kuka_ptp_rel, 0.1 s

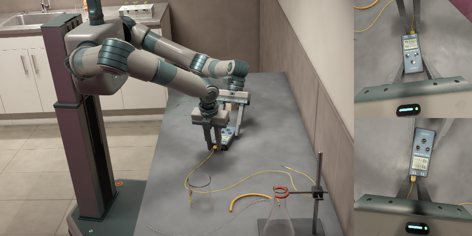R joints -59 134 35 102 -63 48 -46, 603 -324 25, 3 20 -98, 99 -17 0, 25. L joints 64 -2 -57 70 -105 82 -41, 639 -204 22, -10 -56 -82, -98 18 0, 64. Torso joints 666. Base. Camera 863 -1674 868, -25 85 -46, 97 24 -9

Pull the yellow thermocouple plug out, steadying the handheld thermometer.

R: PTP_REL {A1 -0.15, A2 0.00, A3 0.09, A4 -0.21, A5 0.15, A6 0.08, A7 -0.23}
R: GRIP(21.9)
L: PTP_REL {A1 0.02, A2 0.00, A3 -0.02, A4 -0.02, A5 0.01, A6 0.04, A7 0.05}
L: GRIP(53.5)
